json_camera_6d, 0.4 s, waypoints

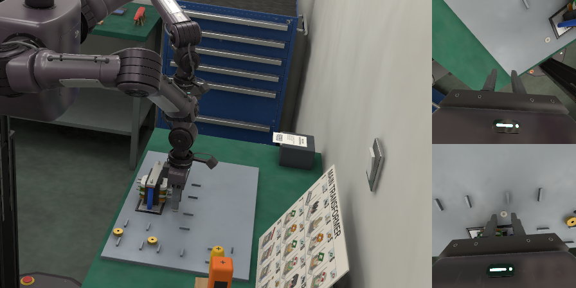R -111 160 1705, -12 88 46, -12 45 -89, 31. L -112 -71 1918, -12 88 45, -76 22 -62, 31. Base. Camera 975, 12 -88 -46
{"right": {"position": [-0.111, 0.160, 1.705], "rotation": [0.986, 0.159, -0.051, -0.118, 0.446, -0.887], "gripper": 0.031}, "left": {"position": [-0.112, -0.071, 1.918], "rotation": [0.644, 0.417, -0.642, -0.756, 0.216, -0.618], "gripper": 0.031}, "base": [0.000, 0.000, 0.000]}

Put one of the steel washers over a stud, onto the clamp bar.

{"right": {"position": [-0.114, 0.176, 1.714], "rotation": [0.986, 0.158, -0.048, -0.115, 0.449, -0.886], "gripper": 0.031}, "left": {"position": [-0.112, -0.071, 1.918], "rotation": [0.643, 0.418, -0.642, -0.756, 0.216, -0.618], "gripper": 0.031}, "base": [0.000, 0.000, 0.000]}
